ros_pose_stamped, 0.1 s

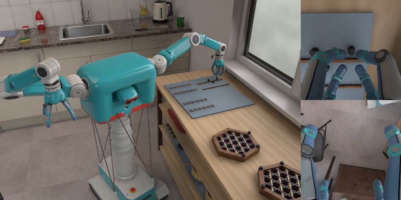R 303 -446 344, 0 0 -100, 83 56 0, 126, tips 0 -73 123, 72 0 123, 0 72 123, -72 0 123. L 69 847 56, 1 1 -100, -46 89 0, 26, tips 0 20 123, 19 0 124, 0 -19 123, -20 0 123. Base. Camera 1309 -701 974, -70 51 -51, 60 80 -3
right_pose: {position: {x: 0.3032, y: -0.4456, z: 0.3443}, orientation: {x: -0.467, y: -0.884, z: 0.000, w: 0.001}}
right_gripper: {position: 0.1261}
right_thumb: {thumb_x: 0.0000, thumb_y: -0.0726, thumb_z: 0.1232}
right_index: {index_x: 0.0724, index_y: 0.0000, index_z: 0.1233}
right_middle: {middle_x: 0.0000, middle_y: 0.0724, middle_z: 0.1233}
right_ring: {ring_x: -0.0724, ring_y: 0.0000, ring_z: 0.1233}
left_pose: {position: {x: 0.0692, y: 0.8469, z: 0.0562}, orientation: {x: -0.237, y: 0.972, z: 0.002, w: 0.007}}
left_gripper: {position: 0.0256}
left_thumb: {thumb_x: 0.0000, thumb_y: 0.0200, thumb_z: 0.1228}
left_index: {index_x: 0.0193, index_y: 0.0000, index_z: 0.1235}
left_middle: {middle_x: 0.0000, middle_y: -0.0190, middle_z: 0.1232}
left_ring: {ring_x: -0.0196, ring_y: 0.0000, ring_z: 0.1233}
base: {forward: 0.0000, left: 0.0000, turn_left: 0.000}

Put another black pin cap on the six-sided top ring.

right_thumb: {thumb_x: 0.0000, thumb_y: -0.0725, thumb_z: 0.1232}
right_middle: {middle_x: 0.0000, middle_y: 0.0723, middle_z: 0.1233}
left_pose: {position: {x: 0.0686, y: 0.8479, z: 0.0513}, orientation: {x: -0.237, y: 0.972, z: 0.003, w: 0.006}}
left_gripper: {position: 0.0257}
left_thumb: {thumb_x: 0.0000, thumb_y: 0.0204, thumb_z: 0.1227}
left_index: {index_x: 0.0196, index_y: 0.0000, index_z: 0.1236}
left_middle: {middle_x: 0.0000, middle_y: -0.0183, middle_z: 0.1232}
left_ring: {ring_x: -0.0191, ring_y: 0.0000, ring_z: 0.1230}
base: {forward: 0.0001, left: 0.0000, turn_left: 0.000}
